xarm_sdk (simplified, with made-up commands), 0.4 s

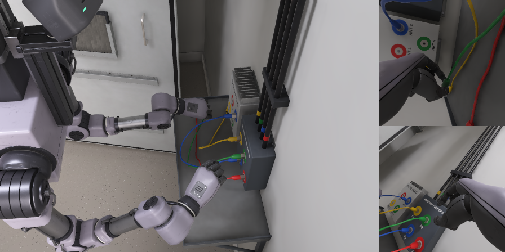R 490 -60 275, 58 60 -56, 34 44 83, 13, tips 15 27 125, 22 67 126, 5 43 74, -11 40 66, -27 38 59. L 515 339 68, 49 52 -70, -85 48 -23, 3, tips 15 -34 124, 22 -59 125, 5 -45 63, -12 -42 56, -28 -40 51. Base. Camera 379 -616 1211, 4 62 -79, 100 -8 -1
right.set_servo_cartesian([490.4, -59.6, 274.7, 123.8, 2.8, 138.0])
right.set_gripper_position(115)
right.move_thumb(14.6, 26.8, 124.6)
right.move_index(22.2, 66.6, 125.8)
right.move_middle(5.0, 43.1, 74.4)
right.move_ring(-11.3, 40.5, 66.3)
right.move_little(-27.1, 37.8, 59.2)
left.set_servo_cartesian([515.4, 338.7, 67.7, -161.9, 42.2, -107.3])
left.set_gripper_position(25)
left.move_thumb(15.3, -34.1, 124.2)
left.move_index(21.5, -59.2, 125.4)
left.move_middle(5.0, -44.6, 62.7)
left.move_ring(-11.7, -42.5, 55.5)
left.move_little(-27.6, -39.5, 50.6)
base.move(0.0, 0.0, 0.0)

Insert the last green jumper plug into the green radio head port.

right.set_servo_cartesian([490.7, -59.3, 274.7, 123.7, 2.8, 138.0])
right.set_gripper_position(120)
right.move_thumb(14.5, 26.9, 124.6)
right.move_index(22.5, 66.0, 125.9)
right.move_middle(5.0, 43.1, 73.7)
right.move_ring(-11.4, 40.4, 66.4)
right.move_little(-27.3, 37.7, 59.3)
left.set_servo_cartesian([523.5, 294.2, 100.0, -156.5, 39.2, -128.1])
left.set_gripper_position(3)
left.move_thumb(18.4, -57.6, 115.1)
left.move_index(19.5, -36.2, 114.4)
left.move_middle(5.0, -44.5, 63.2)
left.move_ring(-11.7, -43.0, 55.4)
left.move_little(-27.5, -40.0, 50.7)
base.move(0.1, 0.0, 0.0)
